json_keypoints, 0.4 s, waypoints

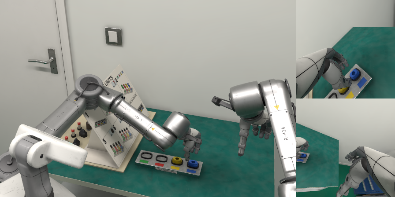R 624 -251 317, 0 0 -100, 100 0 0, 104, tips 9 -10 133, 25 112 135, 7 113 135, -11 113 131. L 704 8 75, 1 1 -100, -98 -18 -1, 39, tips 14 -23 134, 26 -78 135, 7 -78 135, -11 -44 66. Base. Camera -204 -595 959, 64 59 -50, 68 -73 0
{"right": {"points": [623.9, -251.5, 436.9, 561.8, -251.4, 317.1, 685.5, -251.4, 316.7], "thumb": [8.8, -10.0, 133.1], "index": [24.9, 112.3, 134.9], "middle": [6.5, 112.7, 135.3], "ring": [-11.4, 113.1, 131.3]}, "left": {"points": [703.1, 7.0, 194.9, 675.2, 2.9, 74.5, 733.7, 13.4, 75.3], "thumb": [14.0, -22.6, 134.1], "index": [25.9, -78.5, 135.2], "middle": [6.9, -77.9, 135.0], "ring": [-10.7, -43.6, 65.9]}, "base": [0.0, 0.0, 0.000]}

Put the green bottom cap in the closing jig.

{"right": {"points": [623.3, -250.5, 437.3, 561.1, -250.7, 317.5, 684.8, -250.7, 317.2], "thumb": [8.8, -9.9, 133.1]}, "left": {"points": [650.6, 114.3, 283.7, 623.9, 110.0, 163.3, 680.8, 120.8, 164.2], "thumb": [13.7, -23.7, 133.8], "index": [25.9, -78.1, 135.1], "ring": [-10.7, -43.3, 71.0]}, "base": [0.1, -0.1, 0.000]}
